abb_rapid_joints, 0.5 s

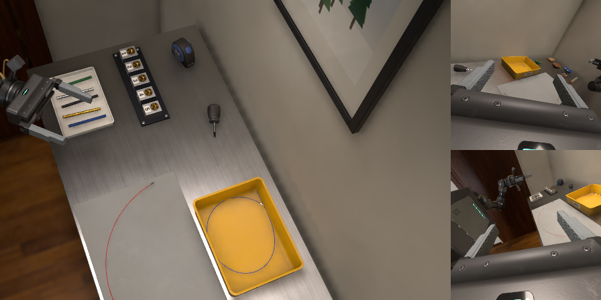R joints 23 40 44 140 -82 45 -77, 337 -261 246, 19 98 -7, 97 -20 -17, 110. L joints 13 58 32 119 -63 22 -94, 486 383 252, 64 -77 -7, -76 -64 12, 110. Torso joints 640. Camera 386 -230 1255, 31 35 -88, 86 -50 10
T_ROB_R: MoveAbsJ [23.2,40.2,43.9,140.4,-81.7,44.7,-77.1], vmax, fine, tool0;
T_ROB_R: g_MoveTo 110.0;
T_ROB_L: MoveAbsJ [13.1,57.5,32.2,118.8,-62.6,21.8,-94.2], vmax, fine, tool0;
T_ROB_L: g_MoveTo 110.0;
Set_torso [639.8];

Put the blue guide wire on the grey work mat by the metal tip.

T_ROB_R: MoveAbsJ [23.2,40.2,43.8,140.2,-81.8,44.6,-77.3], vmax, fine, tool0;
T_ROB_L: MoveAbsJ [37.2,57.3,1.2,119.7,-64.8,0.6,-85.2], vmax, fine, tool0;
T_ROB_L: g_MoveTo 87.4;
